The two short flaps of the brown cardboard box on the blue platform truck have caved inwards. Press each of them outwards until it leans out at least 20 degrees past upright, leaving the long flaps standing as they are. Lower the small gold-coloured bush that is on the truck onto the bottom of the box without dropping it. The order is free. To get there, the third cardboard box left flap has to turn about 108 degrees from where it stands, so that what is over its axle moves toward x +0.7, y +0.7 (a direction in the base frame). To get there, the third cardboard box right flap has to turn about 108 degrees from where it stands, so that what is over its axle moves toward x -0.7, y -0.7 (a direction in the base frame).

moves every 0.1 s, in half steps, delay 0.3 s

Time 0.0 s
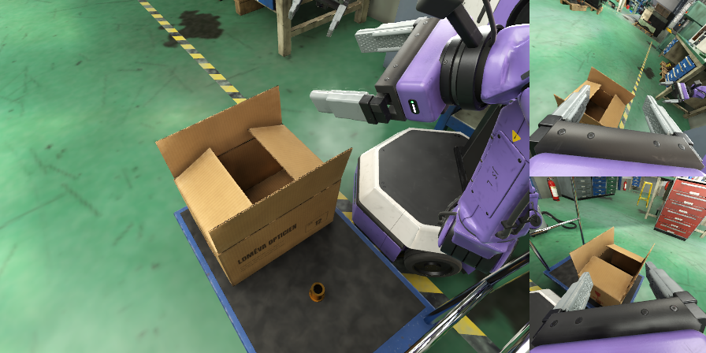C552 R521589437453539420412469537094e602521523 L519554335436538566561473575094e576614305

hold
L497500497
L486498486502496501500
L465496468505488504500e484504513
L440496444509478505500e471506528
L413502419513470505500e458506540
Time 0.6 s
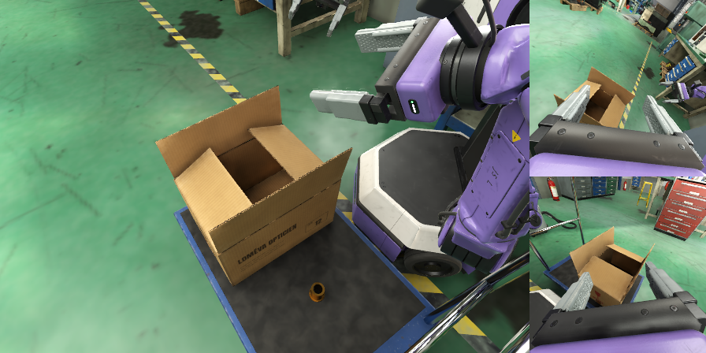C552 R521589437453539420412469537094e602521523 L519554335436538566561473575094e576614305

L390514398516464502500e450504550
L371530387516458497500e439500561
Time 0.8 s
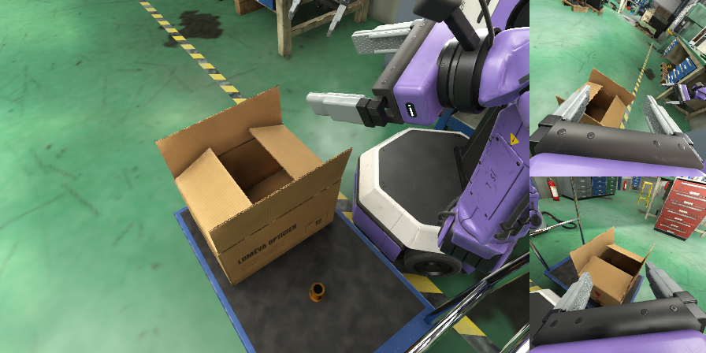C552 R521589437453539420412469537094e602521523 L517554333434537565559472576094e575614306

L359552384514456492500e430494570
L351574396508458484500e421484577
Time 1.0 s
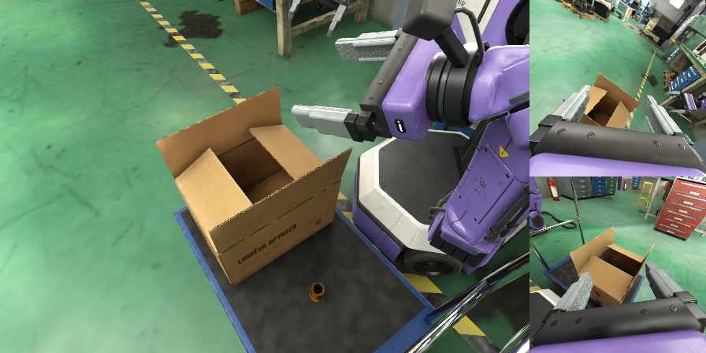C552 R521589437453539420412469537094e602521523 L510554327429534561554471579094e572615309

L347596418503464474500e416476584
L348612451497470467500e415464588
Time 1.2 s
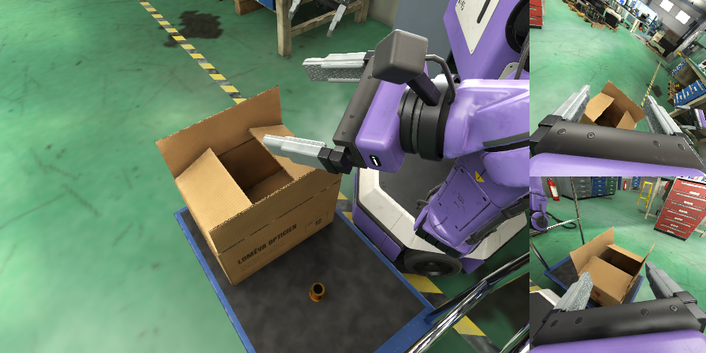C552 R521589437453539420412469537094e602521523 L500556318422531555545466583094e567615313

L355618487491480461500e418454591
L368614524482490457500e423446593
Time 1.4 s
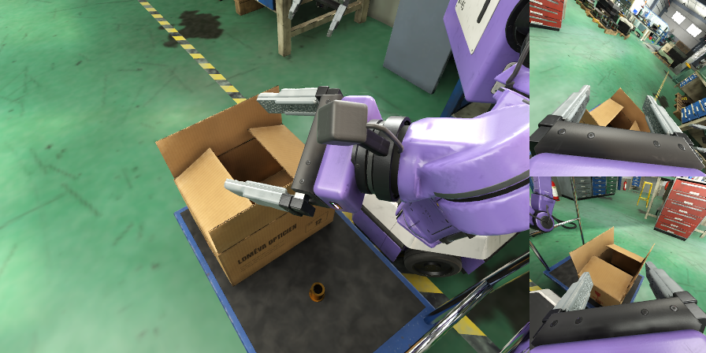C552 R521589437453539420412469537094e602521523 L487561308417532546533462586094e561614319

L383600553473500456500e429436589
L400580574468508459500e437434584
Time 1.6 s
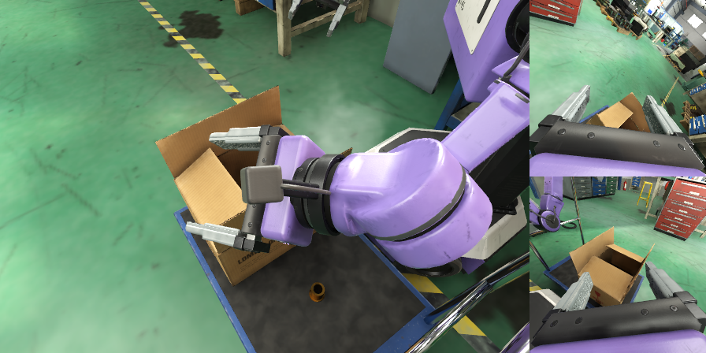C552 R521589437453539420412469537094e602521523 L474570303417539539522459588094e553611326

L420560584465514462500e449434575
L439540584465518468500e459438566
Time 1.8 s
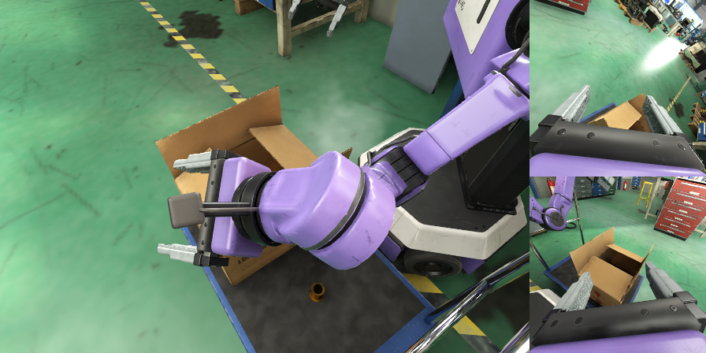C552 R521589437453539420412469537094e602521523 L462580304421551535514460590094e547607334

L455522575467518473500e469444555
L469510561472516479500e478454543
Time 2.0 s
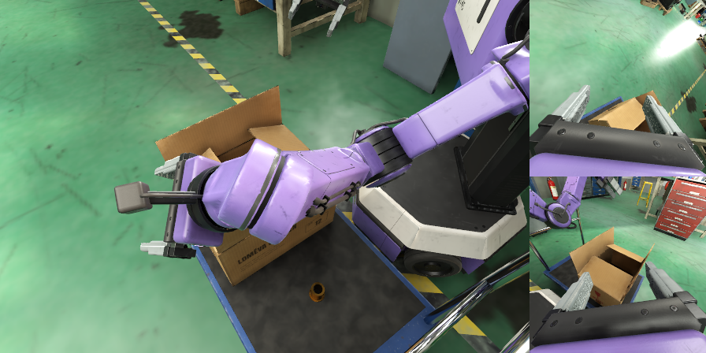C552 R521589437453539420412469537094e602521523 L453588309429563532512466593094e541601341

L482504544480512486500e485466531
L491500524488508493500
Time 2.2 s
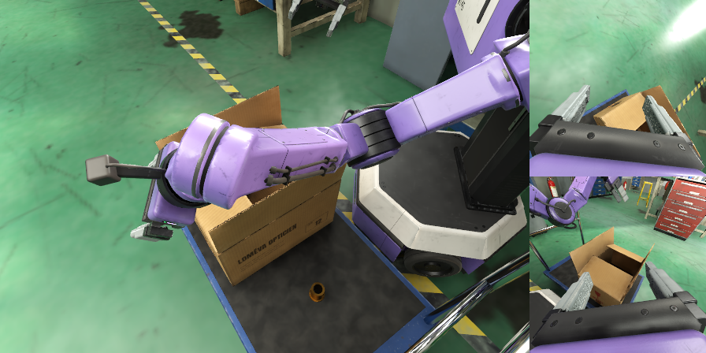C552 R521589437453539420412469537094e602521523 L447592317437573528514474596094e537596347

L497500509
hold
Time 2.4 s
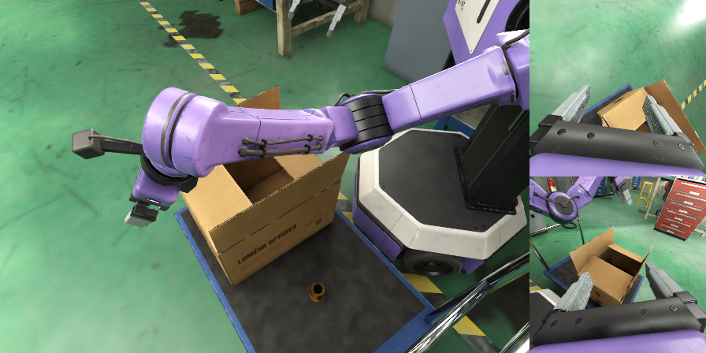C552 R521589437453539420412469537094e602521523 L444593322444579525517482597094e535591351

hold
hold
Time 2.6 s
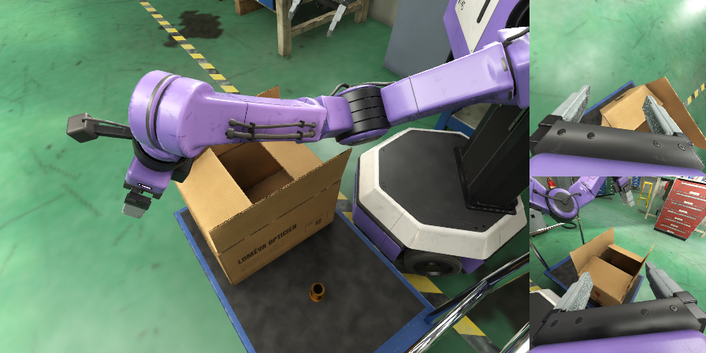C552 R521589437453539420412469537094e602521523 L443593325447582523520486597094e534589353

Le494478528
Le489454553
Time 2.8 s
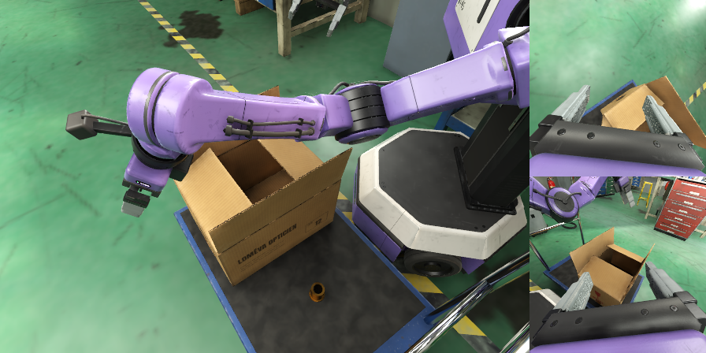C552 R521589437453539420412469537094e602521523 L443593326447582522520487597094e534589353

L500500500e486430572
L502502501499498497500e486416572
Le489408564
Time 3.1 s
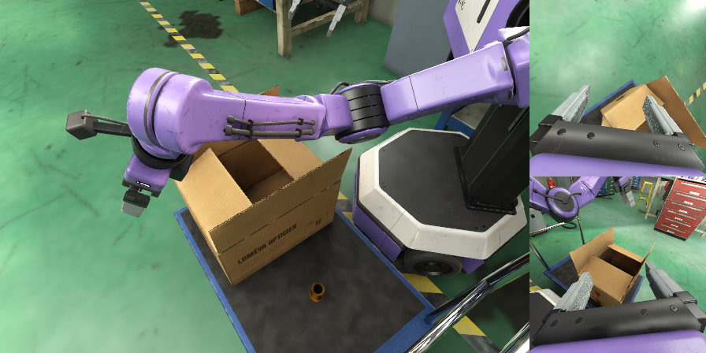C552 R521589437453539420412469536094e602521523 L443593325447582522520487597094e534589354

Le493402555
Le498396546
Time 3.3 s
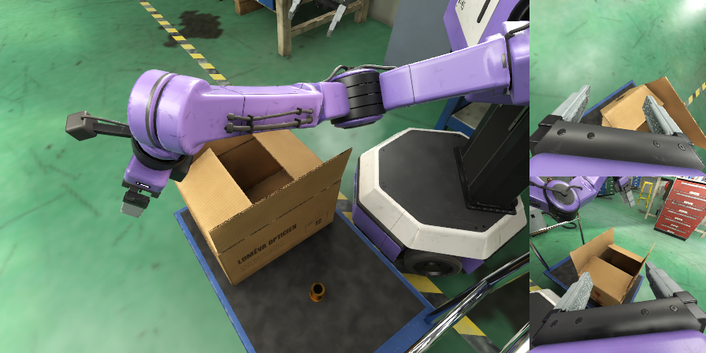C552 R521589437453539420412469537094e602521523 L443593325447581523520486597094e533583359

L501502503e497394531
Re500498500 Le503392520
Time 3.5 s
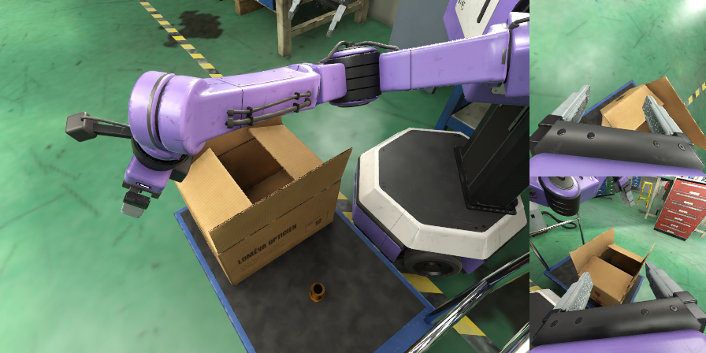C552 R521589437453539420412469537094e602521523 L443593325447582522520486597094e532576365

L501502503e504390508
Le507394498
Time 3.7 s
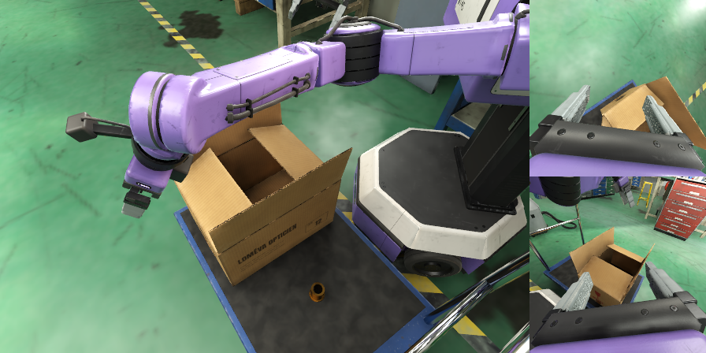C552 R521589437453539420412469537094e602521523 L443593325447582522519486597094e531567369

L501500503e509394486
Le513398477
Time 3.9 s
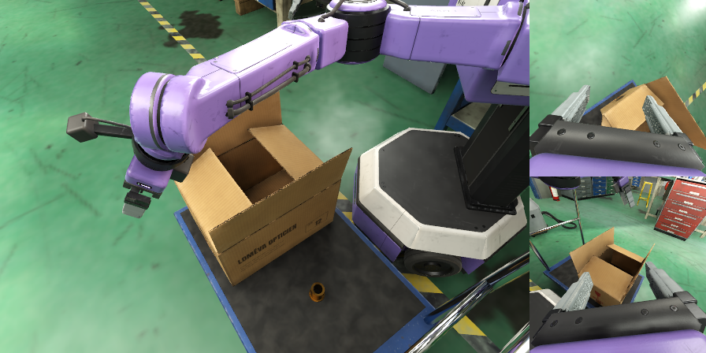C552 R521589437453539420412469537094e602521523 L443593325447582522520486597094e531558371

L501500503501500498500e515400465
Le517406455
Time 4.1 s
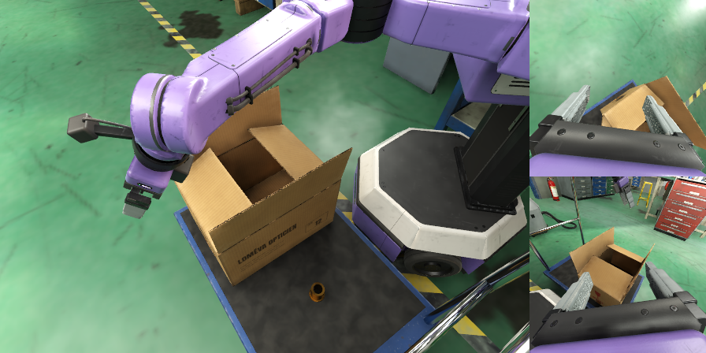C552 R521589437453539420412469537094e602521523 L443593325447582522520487597094e532549372

Le520412446
L501498503e521418437
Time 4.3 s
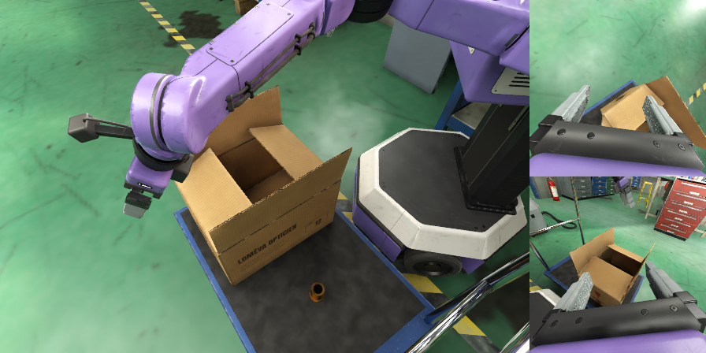C552 R521589437453539420412469537094e602521523 L443594325447582522519487597094e533540370

L501498504e524424430
L501498504500502500500e523434425
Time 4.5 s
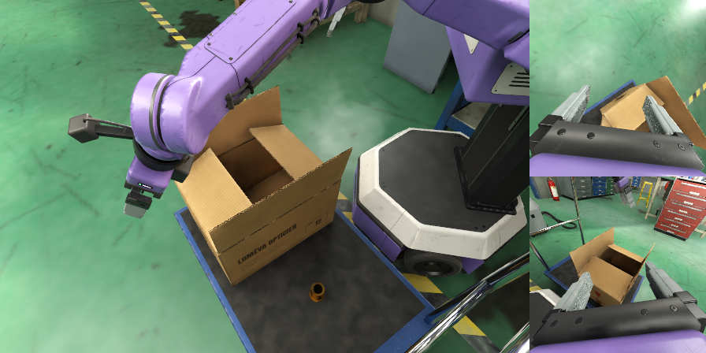C552 R521589437454539420412469537094e602521523 L443594325447582522519486597094e534532367

Le518454440
L499498502
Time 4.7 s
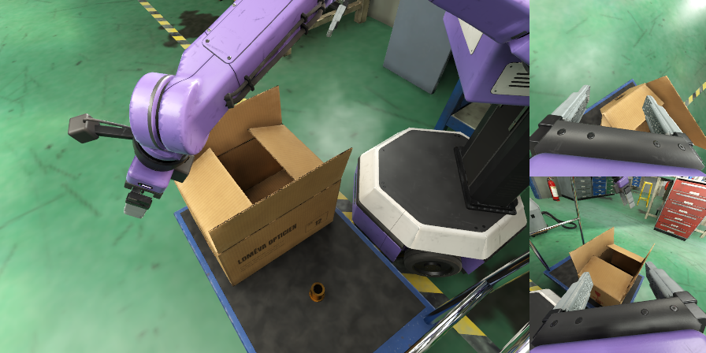C552 R521589437454539420412469537094e602521523 L443594325447582522519486597094e536525362

hold
hold
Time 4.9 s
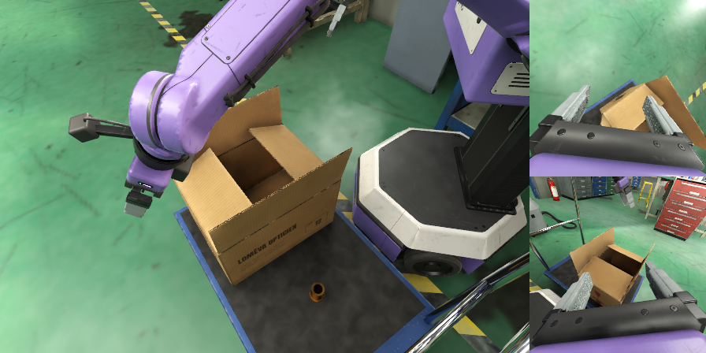C552 R521589437454539420412469536094e602521523 L443594325447582522519486597094e538519355

hold
hold
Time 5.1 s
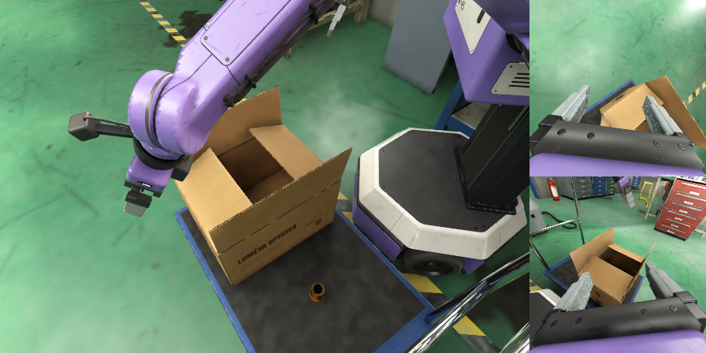C552 R521589437454539420412469536094e602521523 L443593326447582522520486597094e539516351

L528532521502500488486
L554562543504502478460
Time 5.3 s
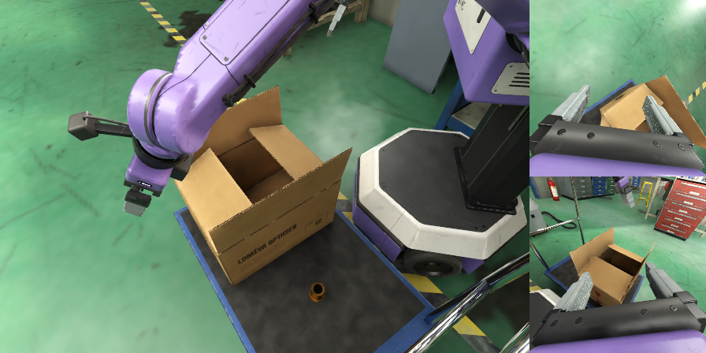C552 R521589437453539420412469537094e602521523 L443593326447582522520486597094e539516351

L576584566505502468470
L579586574506502466465
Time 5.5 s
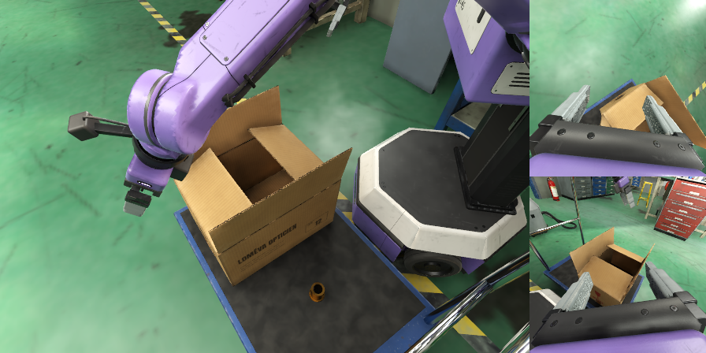C552 R521589437453539420412469537094e602521523 L443593326447582522520486597089e539516351

L581584581507502464500
L582580583506502466480
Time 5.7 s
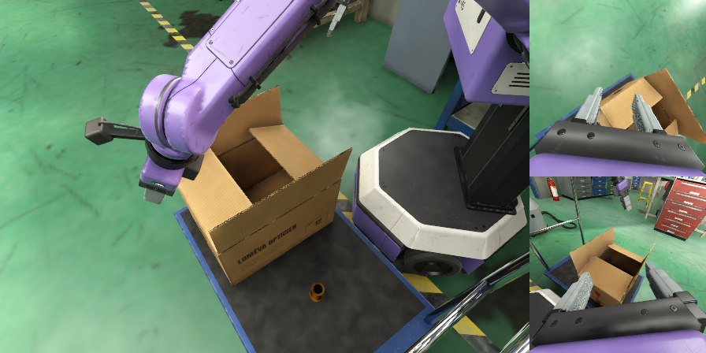C552 R521589437453539420412469537094e602521523 L448599330454585524519484597049e539516353

L581578587506502466500
L579576586504502465500
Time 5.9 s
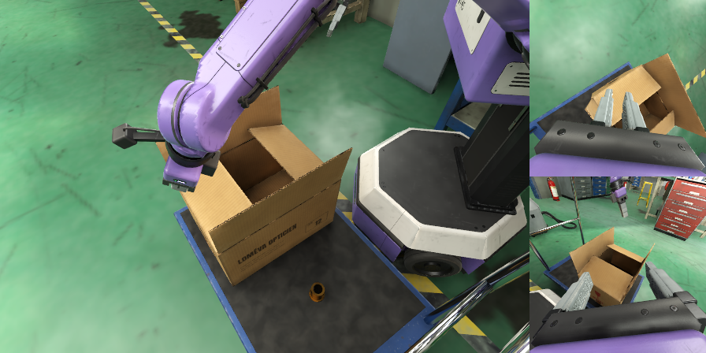C552 R521589437453539420412469537094e602521523 L456609338465590526517479596018e539518359

L577580586505502463500
L575582585505502463500e493530525
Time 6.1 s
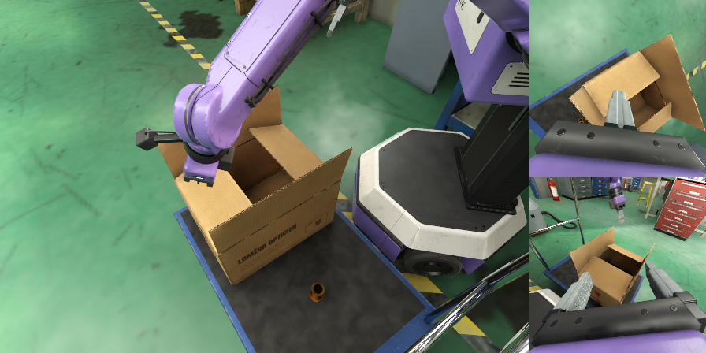C552 R521589437454539420412469536094e602521523 L463615345474592528516476596000e540519364

L573586584507502464500e487532512
L568588580506502466500e484540509
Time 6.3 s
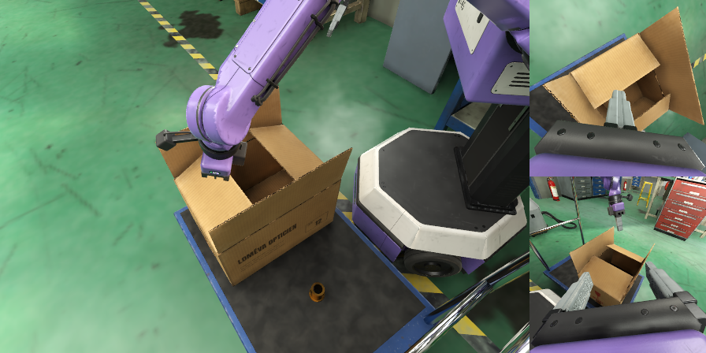C552 R521589437453539420412469537094e602521523 L468620351481594528514474596000e540520366

L562594574506502466500
L557594566505502468500
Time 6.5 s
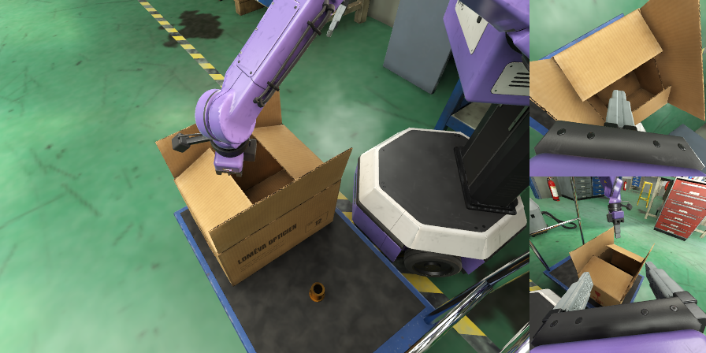C552 R521589437453539420412469537094e602521523 L476629360494595530511470595000e539524369

L539570544505500476500
hold
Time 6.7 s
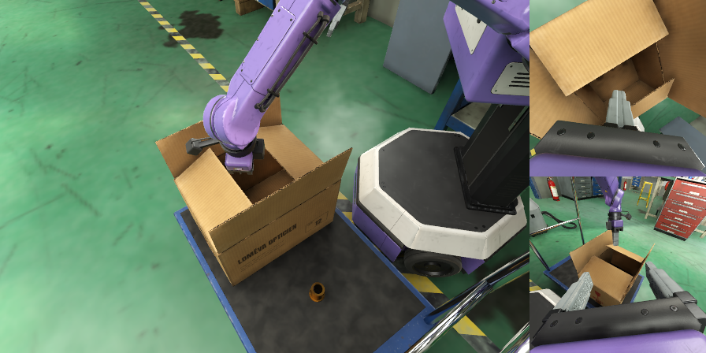C552 R521589437453539420412469537094e602521523 L480635365501595532509468594000e538526370

L506510507
L502500501500500500500
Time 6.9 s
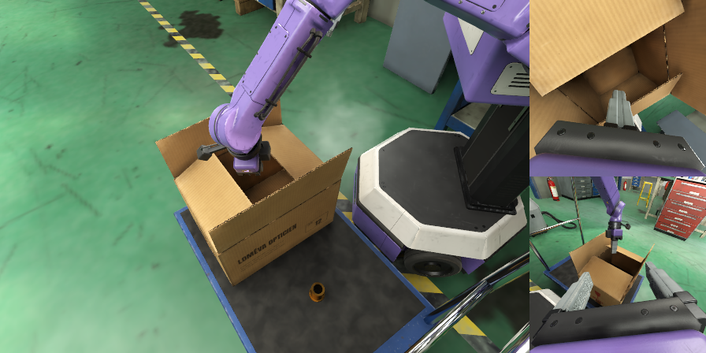C552 R521589437453539420412469537094e602521523 L485643371511594533506466594000e536532371

hold
hold
